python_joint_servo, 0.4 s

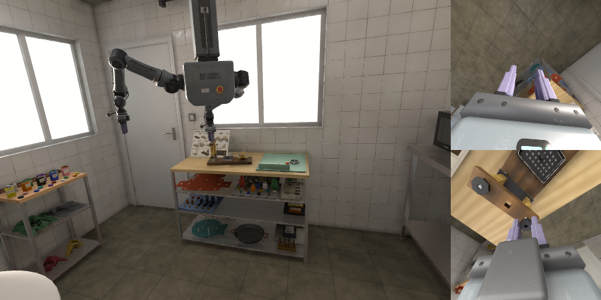R joints 77 14 -112 95 -66 -14 -133, 392 -42 239, 0 0 -100, -83 -55 0, 25. L joints 31 126 -71 117 -47 13 2, 169 620 416, 0 0 -100, 100 0 0, 40. Torso joints 765. Base. Camera -1606 239 655, 95 -19 -25, -21 -97 -7
right.servo_j([1.349, 0.244, -1.951, 1.653, -1.153, -0.245, -2.327])
right.gripper.move(0.025)
left.servo_j([0.547, 2.196, -1.242, 2.050, -0.824, 0.219, 0.041])
left.gripper.move(0.040)
torso.move(0.765)
base.move(0.000, 0.000, 0.000)

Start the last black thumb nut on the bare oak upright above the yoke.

right.servo_j([1.331, 0.236, -1.963, 1.628, -1.134, -0.255, -2.343])
right.gripper.move(0.000)
